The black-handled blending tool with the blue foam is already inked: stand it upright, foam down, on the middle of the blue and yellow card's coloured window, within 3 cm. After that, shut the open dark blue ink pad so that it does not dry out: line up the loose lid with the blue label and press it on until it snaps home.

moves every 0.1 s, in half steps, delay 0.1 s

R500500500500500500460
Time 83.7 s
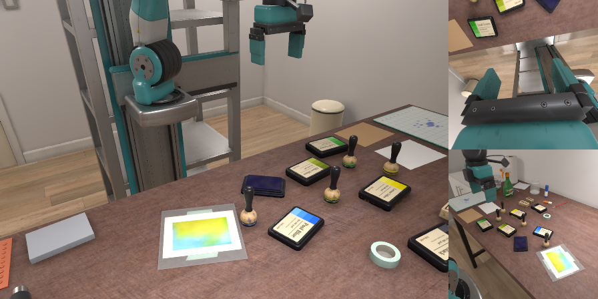C529 R529544428500600500413500450094e463463457

R496508488500494500460
R490518470500486500462
R484532448500478500500
R478542431500470500500
R474550420500464500500
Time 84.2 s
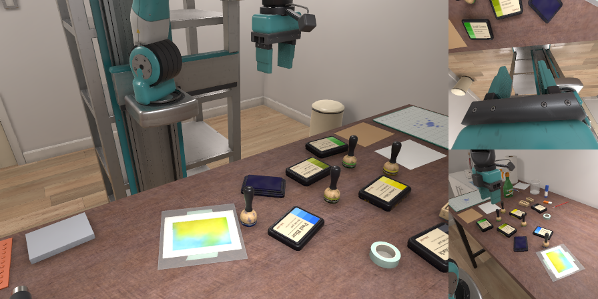C529 R526549420500600500420500440050e465463455

R474550420500464500500
R475550419500462500500
R477548419498462499500
R475550419498462499500
R475550419497464501500
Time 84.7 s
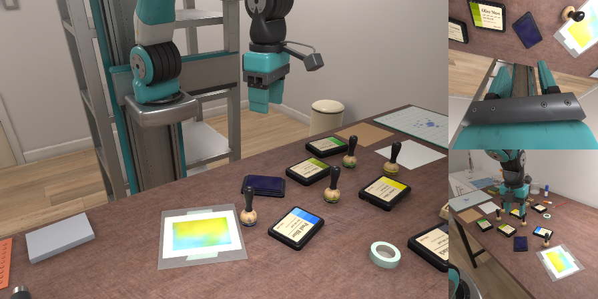C529 R519562398500600501445501416050e473466443

R475550419497464501500
R475550419500464500500
R475550419500464500500
R477550419498462499500
R480542432498468499500
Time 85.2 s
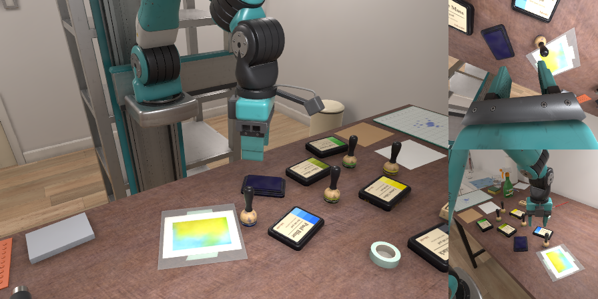C529 R512576376500600501476501403050e478473426

R484530448500478500500
R490518470499486502500
hold
hold
R500498500
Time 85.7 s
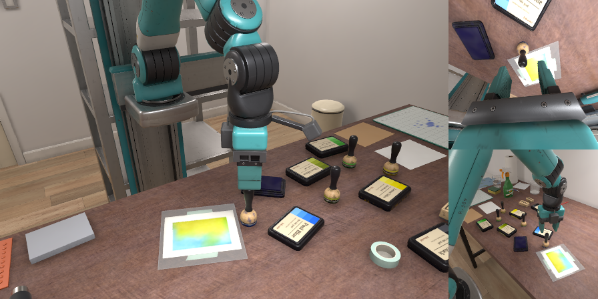C529 R509582367500600500492500400050e480479416

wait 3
R500518500
R500536500
R499552502
R499556502
R499550502
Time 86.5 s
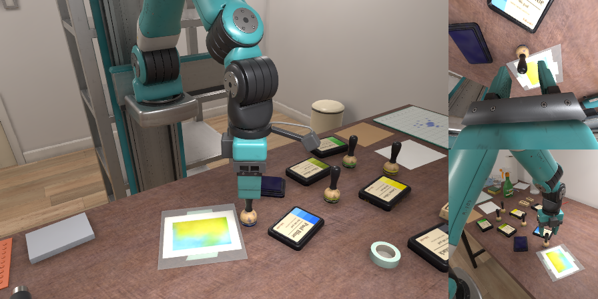C529 R509590367500600500491500400050e483483411

R499532502
R500516500
hold
R500500500
R500500500500500500464
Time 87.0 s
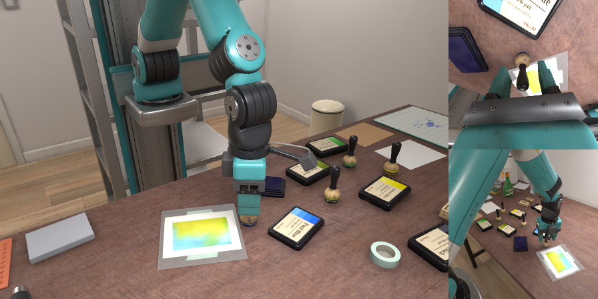C529 R509596367500600500491500400050e484486409

hold
hold
hold
hold
hold
R499474502500496500500
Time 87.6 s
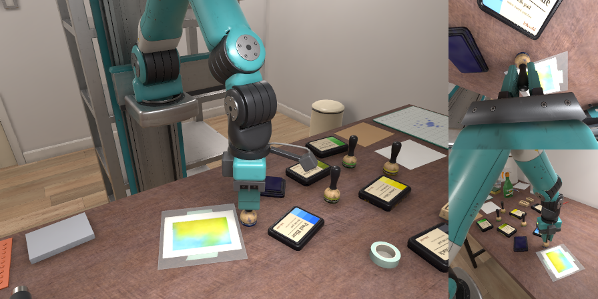C529 R509596367500600500491500400018e484486409

R492448499500492500500
R463444489500482500500
R431458479500472500500
R406478475501468498500
R406502475500470500500
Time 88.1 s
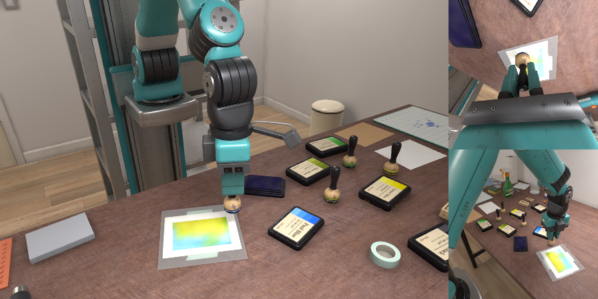C529 R499586364500600500507500400018e477480413

R428524480500478500500
R461534489499486502500
R484526496499492502500
hold
hold
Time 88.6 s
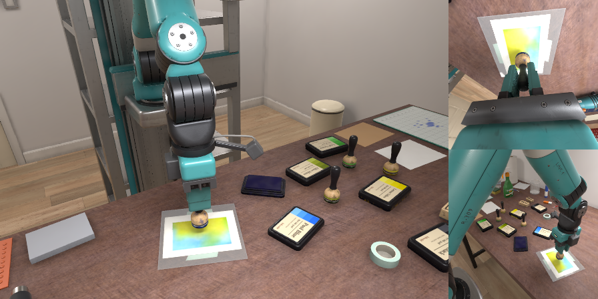C529 R485591361500600500523500403018e470481409

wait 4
R500512500
R500522500
R500526500
R500520500
R500512500
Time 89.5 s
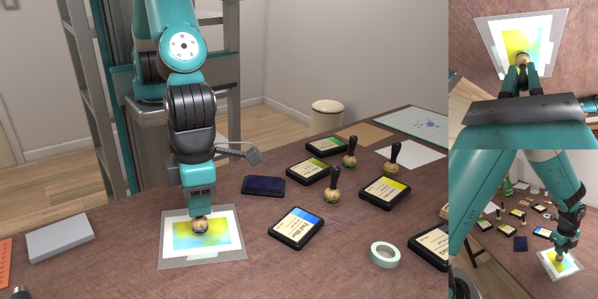C529 R485595361500600500523500403018e471483406

R500506500
hold
R500502500500500500530
hold
hold
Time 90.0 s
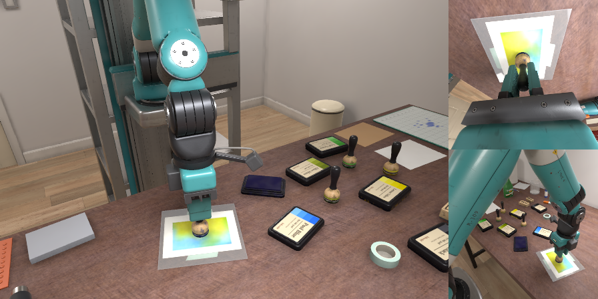C529 R486597361500600500523500403021e471484405

hold
hold
hold
R500478500
R502454501500500500540
R508432501500494500500
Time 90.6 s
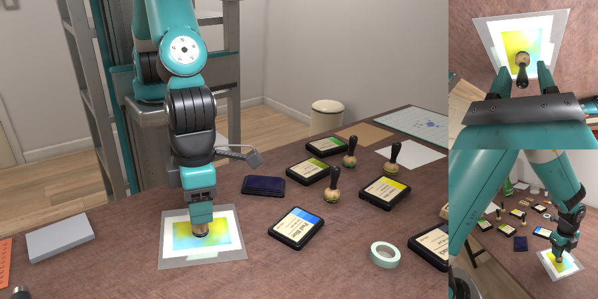C529 R486594361500600500523500403049e471483406

R523430501500484500500
R551458501500476500500
R577502501500472500500
R592528503502468501500
R594532503500468500500
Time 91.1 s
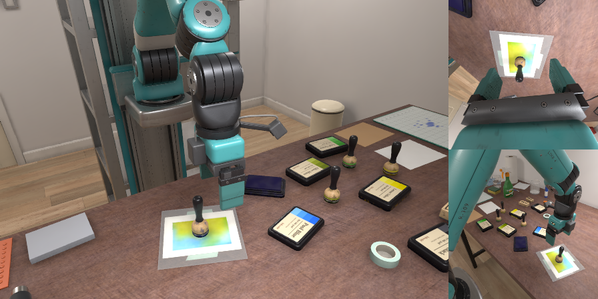C529 R498585361500600500540500408088e474479413

R592532503501468498500
R589532504501468498500
R587532503500470500500
R585530504498472499500
R568524502498476499500
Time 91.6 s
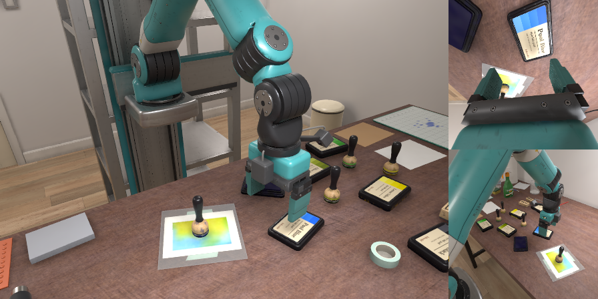C529 R523593361500600500565501424088e489489408

R545516501500484500500
R523508501501492498500
hold
hold
hold
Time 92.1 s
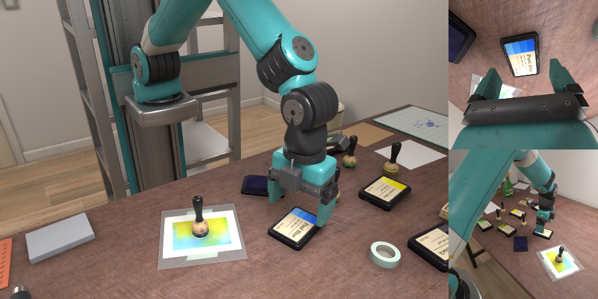C529 R531596362500600500573500431088e495494407

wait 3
R500526500
R500550500
R500554500
R500540500
R500526500
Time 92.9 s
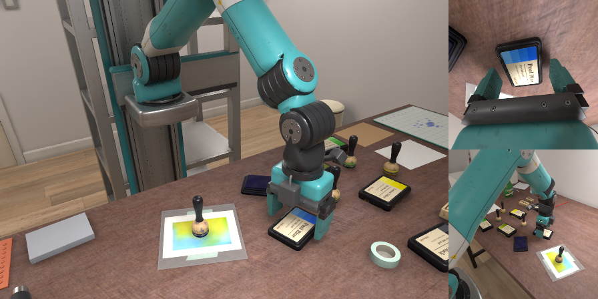C529 R531605362500600500573500431088e497498405

R500510500
hold
R500500500500500500477
hold
hold
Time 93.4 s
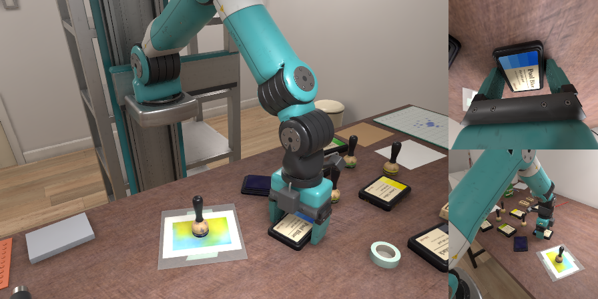C529 R531607362500600500573500431070e498500404

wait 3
R500478500500508500500
R499456502500516500500
R495446513500530500500
R490448526499540502500
R485462542500546500500
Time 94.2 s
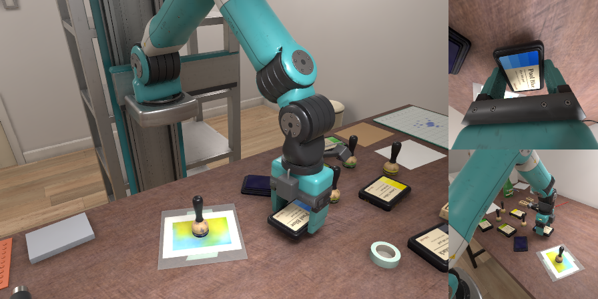C529 R531600363500600500564500423070e496495407

R482482555500546500500
R479496563502546501500
R478498565502546501500
R476500564500546500500
R476500564500548500500
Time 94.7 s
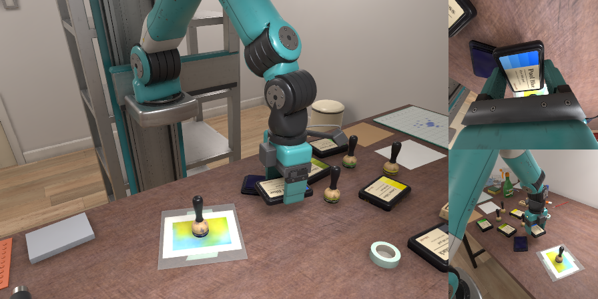C529 R526595377500600500526500403070e493486415

R477502562500548500500
R480504561502544501500
R482508551502536501500
R488514534500526500500
R494512519500514500500
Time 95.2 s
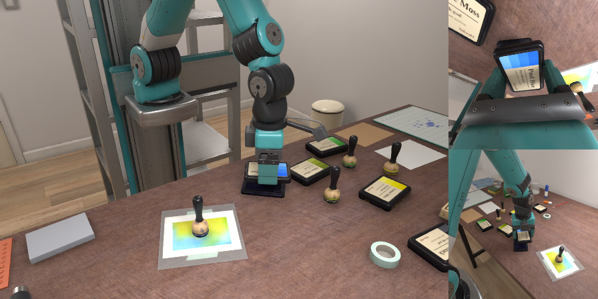C529 R520596393500600500485500401070e491480423

R496506509
R499502504
hold
hold
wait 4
R500512500500500500490
